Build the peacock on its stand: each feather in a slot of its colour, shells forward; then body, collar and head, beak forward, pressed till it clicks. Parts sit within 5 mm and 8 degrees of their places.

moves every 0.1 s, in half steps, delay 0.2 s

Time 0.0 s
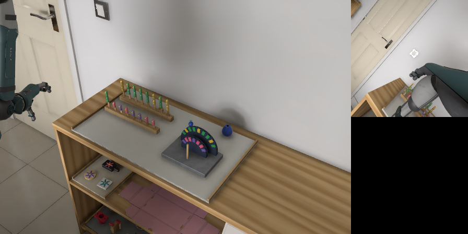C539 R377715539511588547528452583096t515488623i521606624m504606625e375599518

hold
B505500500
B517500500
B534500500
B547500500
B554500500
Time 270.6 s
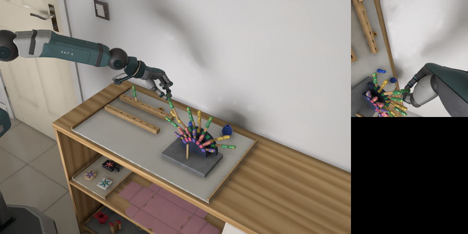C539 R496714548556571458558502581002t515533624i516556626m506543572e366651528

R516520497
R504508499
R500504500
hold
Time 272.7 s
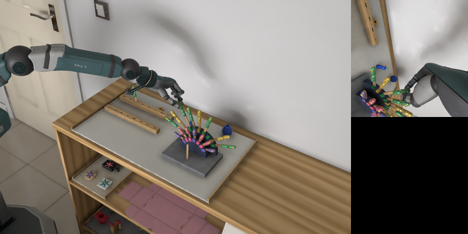C539 R505722548559569457557502582002t515533624i516556626m506543572e375665529

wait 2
R501506496
R502514493
R503520491500502500500
R503518491
R501514491
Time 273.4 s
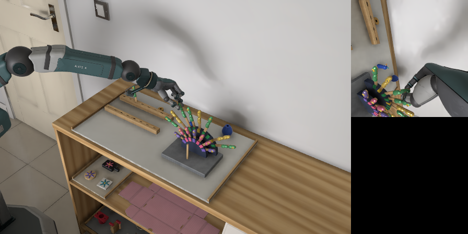C539 R505724547558569457557502582002t515533624i516556626m506543572e375665529

R500510494
Rt500501500i500499500
R499502498t500499500i500501500
Rt500496500i500503500
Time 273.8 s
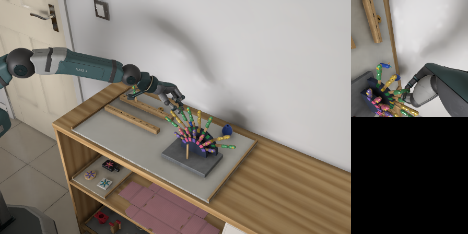C539 R505727545558569456558502581002t515533624i516556626m506543572e376667528

R500500500t500494500i499506500
Rt500494500i499510500m500500501
R500500500t500499500i499508500m500500502
hold
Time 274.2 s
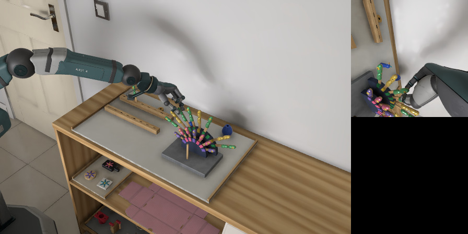C539 R506727545558569456558502581008t515529624i516559626m506543572e376667528

Ri500501500
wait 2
R493488504
R483478512i500501500
R468472531503498503500
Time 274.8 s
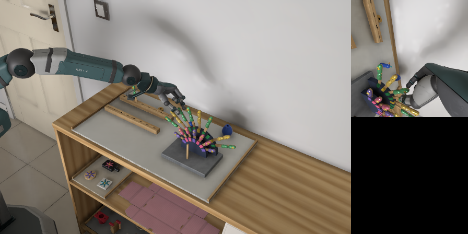C539 R506727545558569456558502581011t515529624i515565626m506543574e376667528

R454478548506498506500t500499501
R444494568512498511500
R436510578515500514500t500499500
R434520585515500516500
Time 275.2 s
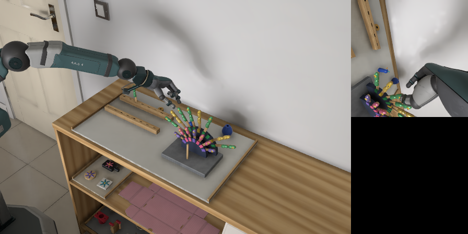C539 R500722551557571459557502582011t515528624i515566626m506543574e372660530

R434522585515502516500t500499500i499501500
R435520587515502516500
R435522587514502517500i500502500
R435522587512500517500t500499500
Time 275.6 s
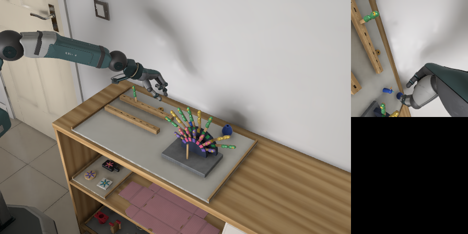C539 R486726568550580467557499582012t515527624i515566626m506543574e366653535

R435522587512502517500i500502500
R438520589512502517500
R436522589512502517500t501499500
R436522589510502518500i500501500
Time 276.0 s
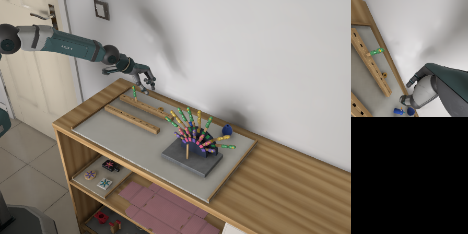C539 R473731586540588474558498581014t515526625i515568626m506543574e362651542

R438524584509502516500
R454532562506502513500t500499500
R472540538
R488536516501500504500
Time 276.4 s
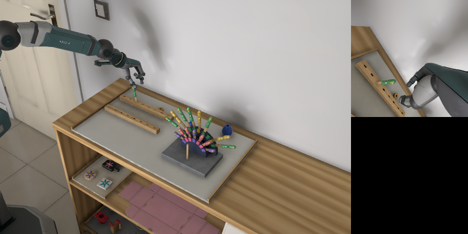C539 R460735603529594480560499580015t515525625i515569626m506543574e359652549

R495526506
R501514502
R500504500
hold
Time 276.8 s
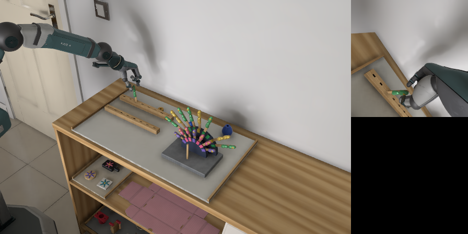C539 R456743608525595481560500580016t515525625i515569626m506543574e360655551

hold
hold
hold
hold
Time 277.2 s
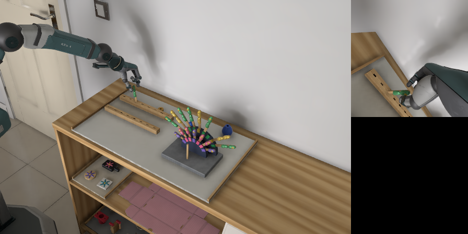C539 R457743608525595481560500580016t515525625i515569626m506543574e360655552

R500498500
Rt500506500i500494500
R502498499
Rt500506500i500494500
Rt500505500i501494500
Rt500505500i501494500
Rt500505500i501494500
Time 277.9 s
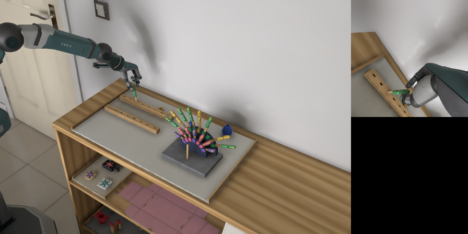C539 R457743608525595481560500580008t515530625i515563626m506543574e360655552

Rt500505500i500494500
Rt500505500i500494500
Rt500501499i500498499
R498492501m500500499
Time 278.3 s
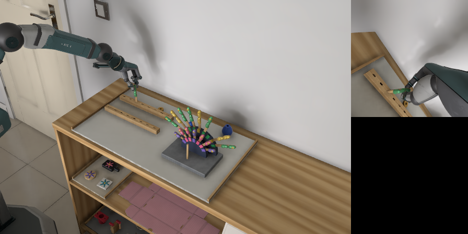C539 R457743608525595481560500580001t515535625i516558626m506543574e360655552

R498486501
R500480500
R499482498
R499488498
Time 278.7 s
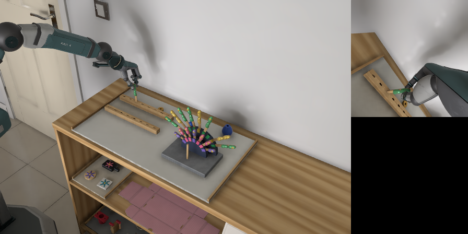C539 R457742608525595482560500580001t515534624i516557626m506543573e360654551

hold
R500498500
hold
hold
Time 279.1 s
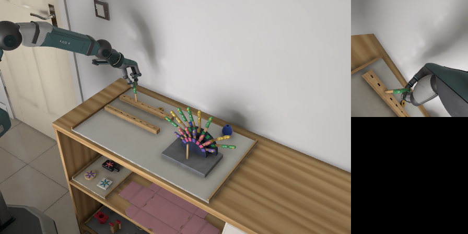C539 R457739608525595481560500580001t515534624i516557626m506543573e359653551

hold
R500488500
R498474501
R487456504503502501500
R471448507506506505500
R446448515511510507500
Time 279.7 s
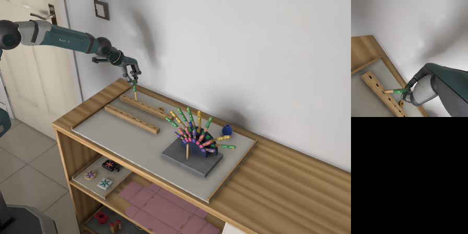C539 R456736608525595482560500580001t515534624i516557626m506543573e359652551

R427452521514512510500
R416454526517514514500
R412456527517516514500
R414458527515514514500
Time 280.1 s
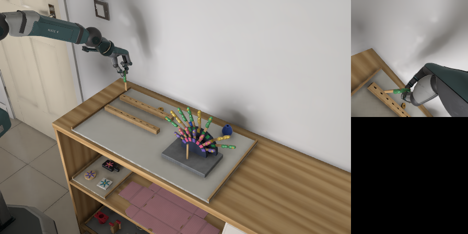C539 R444725612518598488565497576001t515534624i516557626m506543573e351643549

R412458525515514514500
R412456527515514516500
R414456527515514516500
R414458527513512515500
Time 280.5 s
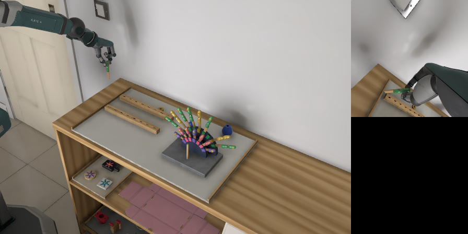C539 R426717618508600498573495568001t515534624i516557626m506543573e340634546

R416460526513510515500
R427466523510510513500
R443474518507508510500
R468486512504504507500
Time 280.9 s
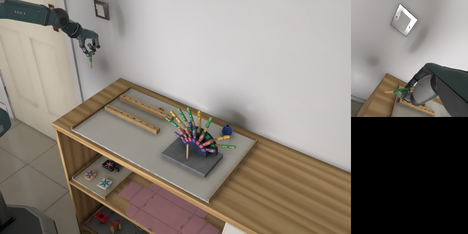C539 R409708623498600508579496561001t515534624i516557626m506543573e330627543

hold
hold
hold
hold
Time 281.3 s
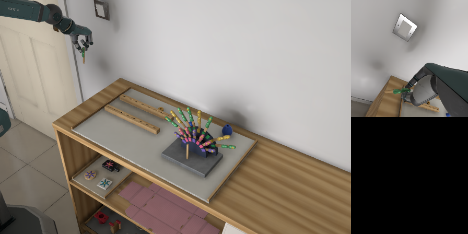C539 R403706625495599511581498559001t515534624i516557626m506543573e326625541

hold
B501500500
B504500500
B509500500
B515500500
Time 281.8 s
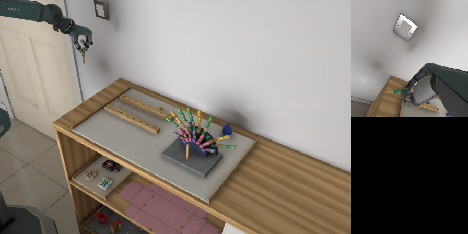C539 R403706625495599511581498559001t515534624i516557626m506543573e326625541

B521500501
B526500501
B530500501
B534500501
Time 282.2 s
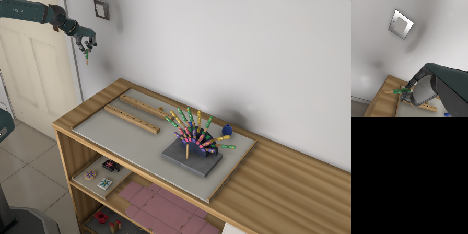C539 R409706622495599511581498559001t515534624i516557626m506543573e330625538

B539500501
B544500501
B549500501
B553500501
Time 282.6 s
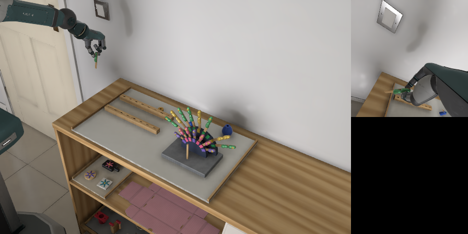C539 R420706613495599511581498559001t515534624i516557626m506543573e341625530

B556500501
B559500501
B563500501
B567500501
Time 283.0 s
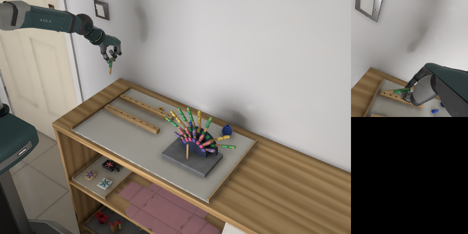C539 R438706601495599511581498559001t515534624i516557626m506543573e359625518

B569500502
B572500502
B573500502
B575500501
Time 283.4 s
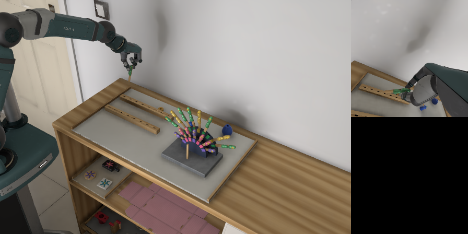C539 R460706585494599511580498559001t515534624i516557626m506543573e381625503

B577500502
B578500502
B579500502
B579500502
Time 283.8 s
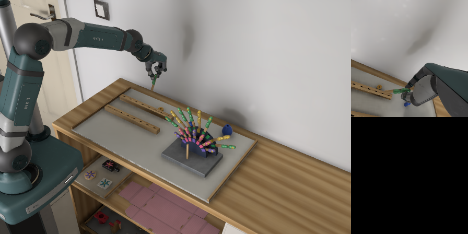C539 R485706568495599511580498560001t515534624i516557626m506543573e406625485

B580500502
B580500502
B579500501
B577500501
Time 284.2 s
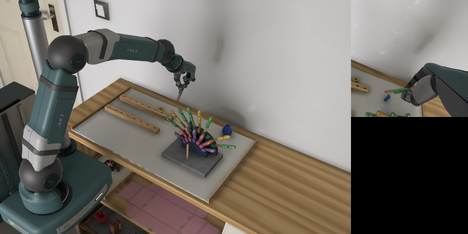C539 R512706550494599511580498560001t515534624i516557626m506543573e433625467

B576500502
B575500502
B573500502
B571500501
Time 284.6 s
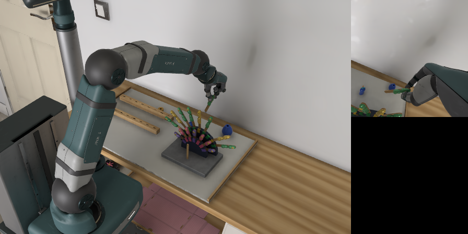C539 R538706533494599511580498561001t515534624i516557626m506543573e459625449

B568500502
B565500502
B561500502
B558500501
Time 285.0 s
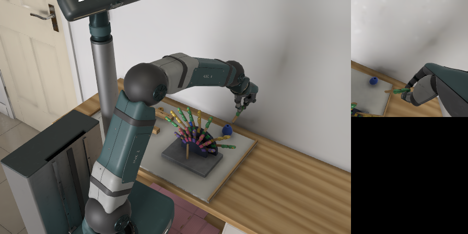C539 R561706517494599511579498561001t515534624i516557626m506543573e483625433

B555500501
B551500501
B547500501
B542500501
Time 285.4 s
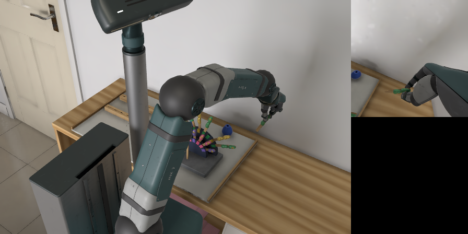C539 R581706504494599511579498561001t515534624i516557626m506543573e503625419

B538500501
B533500500
B528500500
B523500500
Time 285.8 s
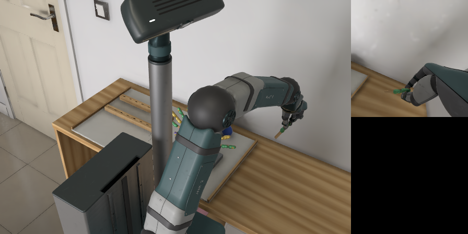C539 R594706495494599511579498561001t515534624i516557626m506543573e518625409

B518500501
B513500500
B508500500
B503500501
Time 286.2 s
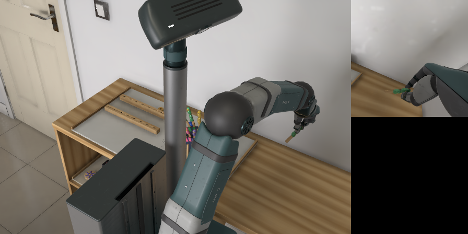C539 R602706490494599511579498561001t515534624i516557626m506543573e527625404

B500500511
B499500527
R498498501 B500500545
R498500501 B500500559
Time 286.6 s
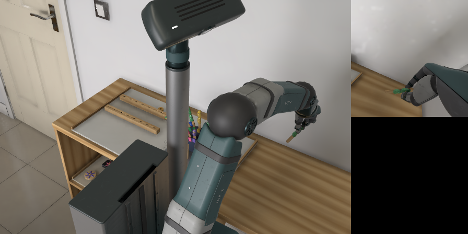C539 R601706492494599511578498563001t515534624i516557626m506543573e528625403

R498500501 B500500568
R498500501 B500500572
B501500571
B500500565
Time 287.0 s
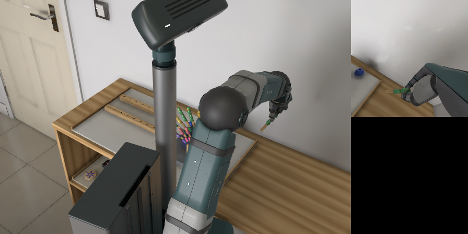C539 R580706509492599509566498575001t515534624i516557626m506543573e525625409

B500500554
B500500539
B500500522
R504500499
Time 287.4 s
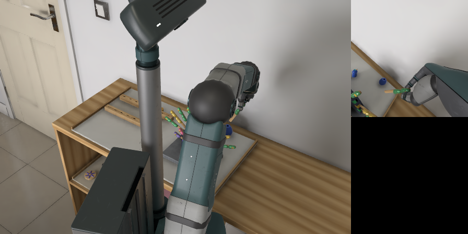C539 R557706523491599508552498586001t515534624i516557626m506543573e519625415

hold
hold
hold
R499498498
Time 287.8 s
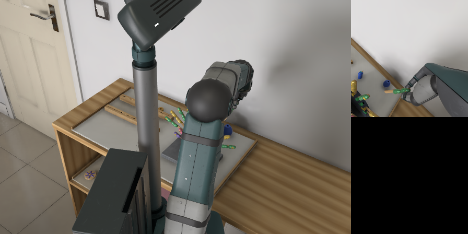C539 R554706525491599508550498587001t515534624i516557626m506543573e518625416

hold
hold
hold
R489514491501504504500
R477528480502508508500
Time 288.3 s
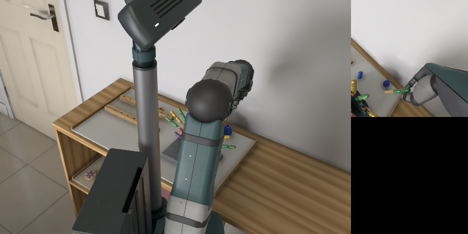C539 R554706524491599508550498587001t515534624i516557626m506543573e518625416

R465546467504510511500
R457554463504512513500
R460552473504510511500
R471544486500506508500
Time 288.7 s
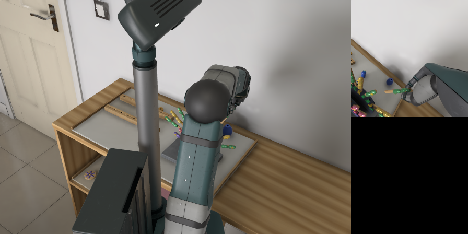C539 R550711521487599510554499584001t515534624i516557626m506543573e517624414

R482530497499502504500
R490518503501502502500
R496508501
R498502501500500500500
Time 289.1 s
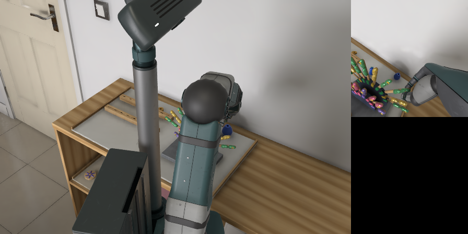C539 R544720517481597512558501582001t515534624i516557626m506543573e516624414

hold
hold
R499500498
hold
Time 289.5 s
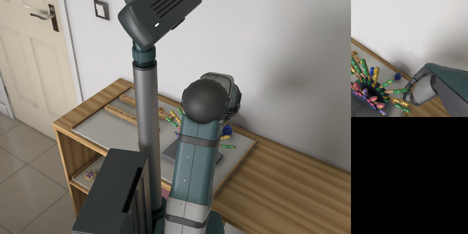C539 R543721518481597512558501582001t515534624i516557626m506543573e516624414

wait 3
R499502503
R499504504
R499506504
R499506504
R499504503
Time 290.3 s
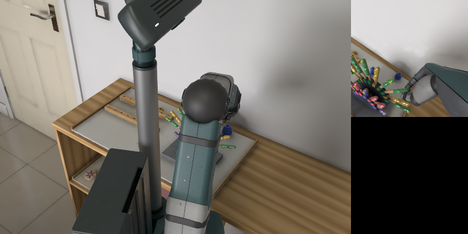C539 R543721518481597512558501582001t515534624i516557626m506543573e516624415

R499504503
hold
hold
hold
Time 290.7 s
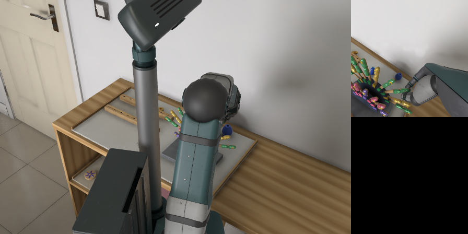C539 R543722519481597512558501582001t515534624i516557626m506543573e516625416

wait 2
R496506501500498500500
R495512504
R493518504
R493516504500498500500
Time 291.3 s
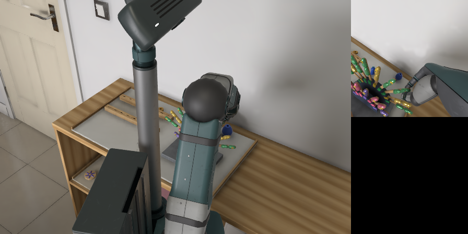C539 R542723519481597512557501582001t515534624i516557626m506543573e516625416

R492514502
R494510502t500501500m500500499
R496506501i500499500m500500499
Rt500499500i500501500m500500501
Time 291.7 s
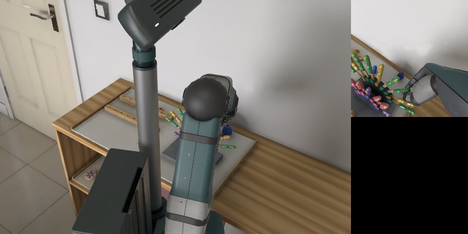C539 R541726520481597512556501583001t515534624i516557626m506543573e516626418

Rt500497500i500504500m500500501
Rt500494500i499506500
Rt500494500i499508500
Rt500497500
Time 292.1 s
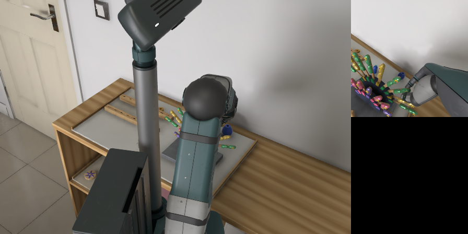C539 R541727520480597512556501583003t515533624i516559626m506543573e516626419

Rt500499500i500503500m500500501
hold
hold
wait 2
R503492497
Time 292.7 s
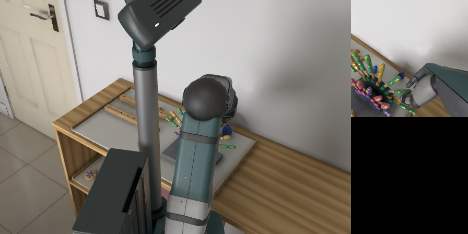C539 R541727520480597512556501583011t515528624i516565626m506544574e516626419

R506484494
R510476493500502500500
R512472492500504500500
R510472493
R508478493
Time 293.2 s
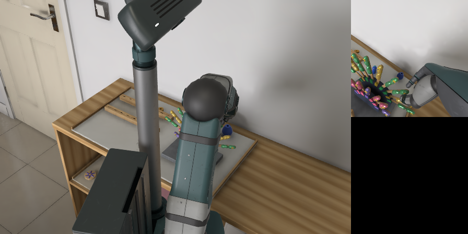C539 R542724519481597512557501582011t515528624i516565626m506544574e516625417

R505488496
hold
hold
hold
